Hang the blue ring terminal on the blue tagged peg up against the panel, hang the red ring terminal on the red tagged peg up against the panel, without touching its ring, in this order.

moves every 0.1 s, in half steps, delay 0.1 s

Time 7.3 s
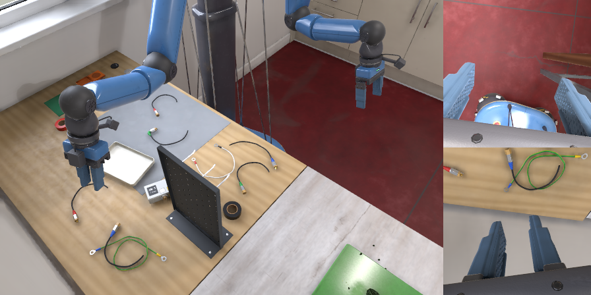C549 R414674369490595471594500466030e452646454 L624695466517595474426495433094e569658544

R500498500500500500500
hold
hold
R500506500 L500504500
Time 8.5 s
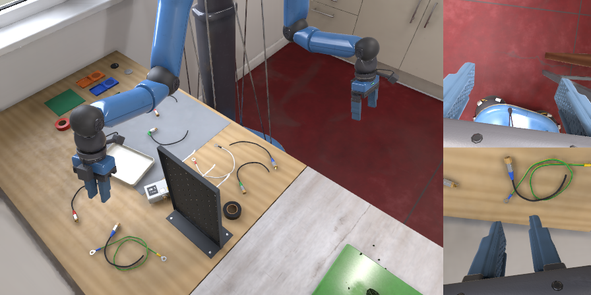C549 R414691368490595471594500466030e452661454 L624711466517595474426495433094e569673545

R500538500e500542500 L500540500e500542500
R500540500e500542500 L500542500e500542500
R500542500e500542500 L500542500e500542500
R500540500e500542500 L500538500e500542500
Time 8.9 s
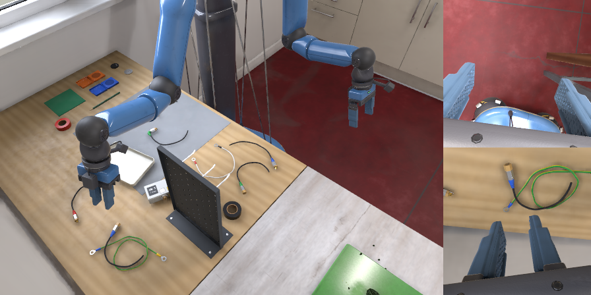C549 R414700368490595471594500466030e452670454 L624720466517595474426495433094e569682545

R500540500e500542500 L500538500e500542500
R500540500e500542500 L500540500e500542500
R499540503e500542500 L500542500e500542500
R498542501e500542500 L500542500e500542500
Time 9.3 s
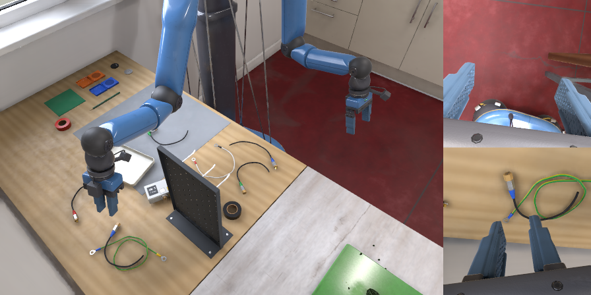C549 R414709369490595471594500466030e452679454 L624729466517595474426495433094e569691545

R500540500e500542500 L500540500e500542500
R500542500e500542500 L500542500e500542500
R500540500e500542500 L500540500e500542500
R500542500e500542500 L500540500e500542500
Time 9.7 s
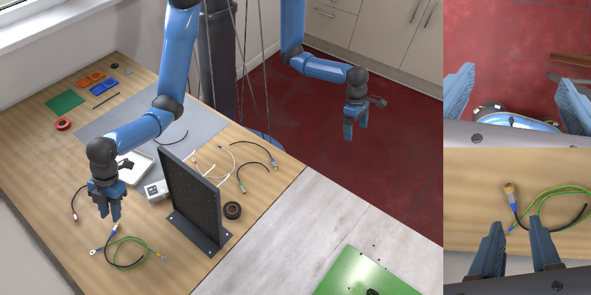C549 R414718369490595471594500466030e452688454 L624739466517595474426495433094e569700545

R500538500e500540500 L500538500e500542500
R500532500e499540498 L500532500e502540499
R500520500e498532497 L500520500e502532499
L500510500e502516499
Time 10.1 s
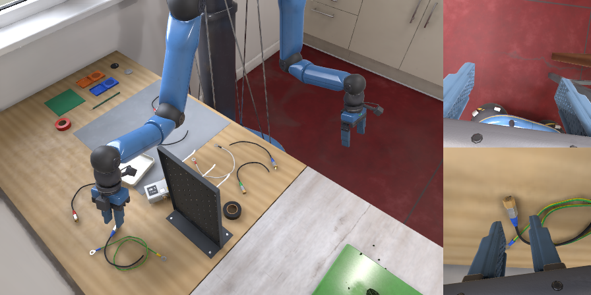C549 R414725368490595471594500466030e452697454 L624745466517595474426495433094e570709544

R501502502
hold
hold
hold
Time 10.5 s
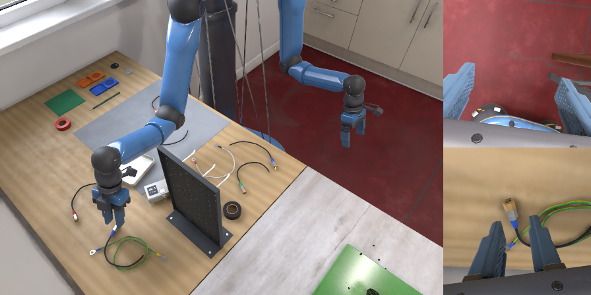C549 R414725369490595471594500466030e452697454 L624746466517595474426495433094e570709544

R494514499
R490526499
R491530501500498500500
R496528501
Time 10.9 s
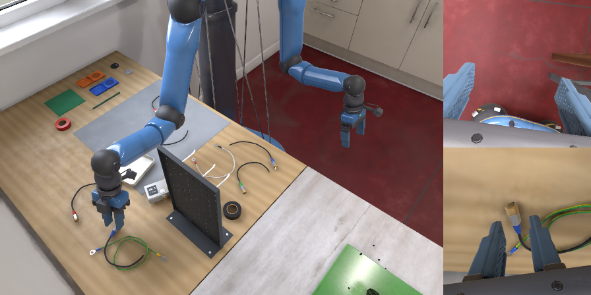C549 R413730368490595471594500466030e452697454 L624746466517595474426495433094e570709544

R498522501
R500514500
R500508500
hold
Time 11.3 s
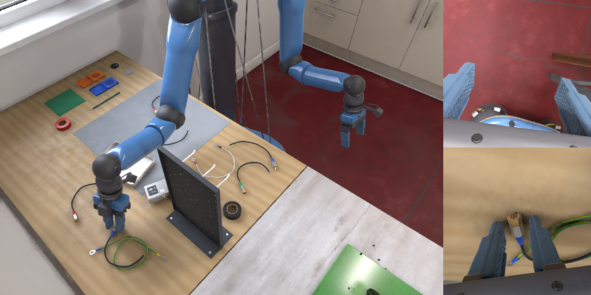C549 R412734368490595471594500467030e452698455 L624746466517595474426495433094e570709544

hold
R500498500500500500470
hold
hold
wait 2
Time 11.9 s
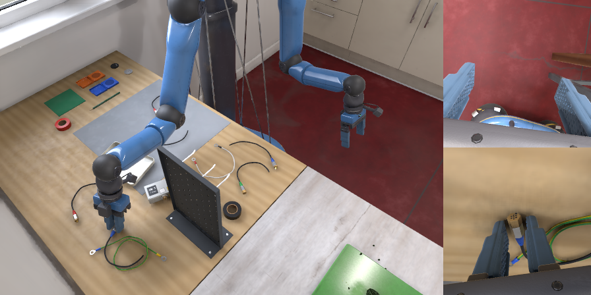C549 R412734368490595471594500467015e452698455 L624746466517595474426495433094e570709544

hold
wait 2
R500480500
R500456500
R500432500495504503500
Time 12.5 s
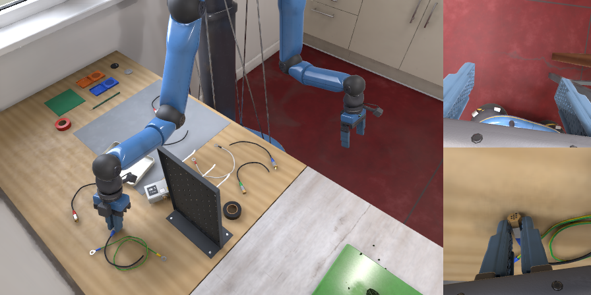C549 R412731368490595471594500467014e452697454 L624746466517595474426495433094e570709544

R499414503490508507500
R497406507482514509500
R493406512479520512500
R487416521478524510500
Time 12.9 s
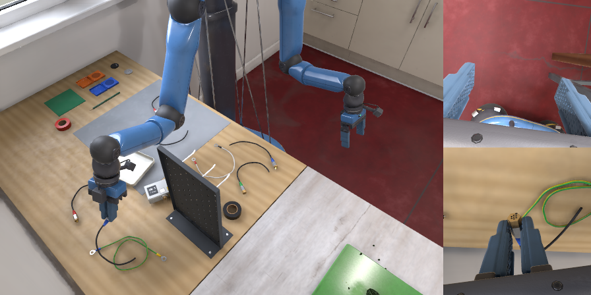C549 R412712369482591463591501459014e453698455 L624746466517595474426495433094e570709544

R477424527478528510500
R470434537480530506500
R465442545482532502500
R457454551486534497500
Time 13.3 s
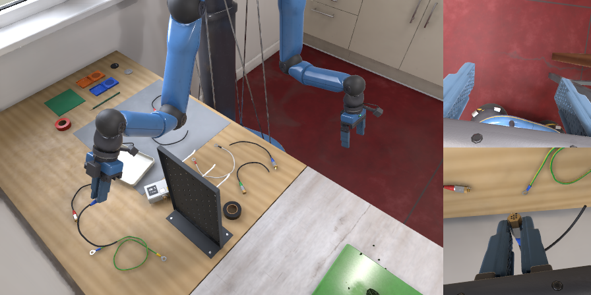C549 R407696376468583454580498441014e453699458 L624746466517595474426495433094e570709544

R451466557489534495500
R451478557491532494500
R453490553494528492500
R463496542497522495500
